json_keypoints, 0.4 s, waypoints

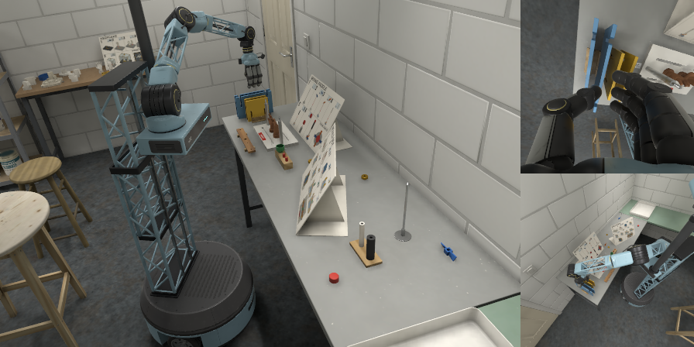R 236 799 213, 5 -12 -99, 61 -78 13, 15, tips 0 -22 176, 30 17 178, 0 17 178, -30 17 178. Base. Camera 855 -1483 1034, -23 82 -52, 97 21 -11
{"arm": {"points": [230.3, 813.5, 331.6, 225.5, 812.6, 210.4, 247.2, 784.9, 214.9], "thumb": [0.0, -21.9, 175.5], "index": [30.3, 16.6, 178.3], "middle": [0.0, 16.9, 178.0], "ring": [-30.3, 16.8, 177.6]}, "base": [0.0, 0.0, 0.000]}

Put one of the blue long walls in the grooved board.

{"arm": {"points": [214.1, 840.3, 318.4, 212.8, 839.2, 197.2, 229.3, 810.2, 202.0], "thumb": [0.0, -19.7, 175.2], "index": [30.3, 16.8, 177.8], "middle": [0.0, 17.5, 177.5], "ring": [-30.3, 17.4, 177.6]}}
